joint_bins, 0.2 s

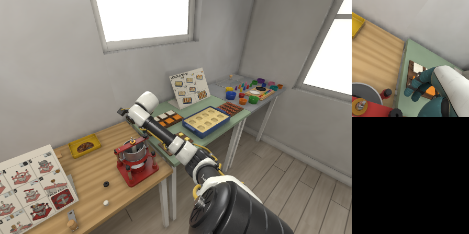R joints 24 45 96 25 -87 33, 503 -519 264, 1 0 -100, 83 -55 1, 39, tips 15 19 124, 24 73 125, 6 73 125, -10 41 61, -21 40 55. Torso joints 445. Base. Camera 38 -82 746, 43 -71 -56, -86 -52 0

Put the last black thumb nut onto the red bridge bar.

144 102 132 106 110 116 104 128 128 128 128 128 128 128 128 128 128 128 130 128 127 129 128 128 128 128
